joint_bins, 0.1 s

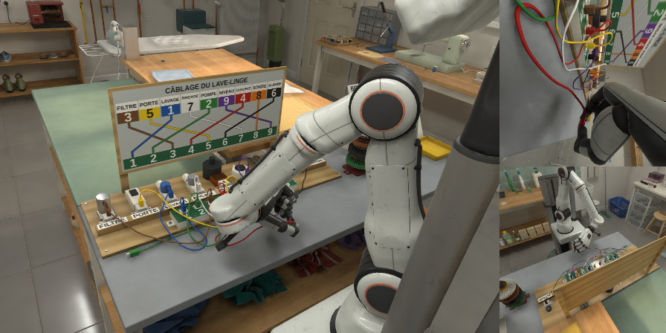R joints -31 8 138 -92 92 55, 398 -58 55, -34 -75 -58, 89 -45 6, 2, tips 22 47 155, 26 78 157, 9 64 89, -14 61 80, -31 60 72. Torso joints 401. Base. Camera -200 540 727, 70 -50 -51, -55 -83 6

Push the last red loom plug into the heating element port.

145 117 130 128 107 127 0 128 128 128 128 128 128 128 128 128 128 128 128 128 128 128 128 128 128 128
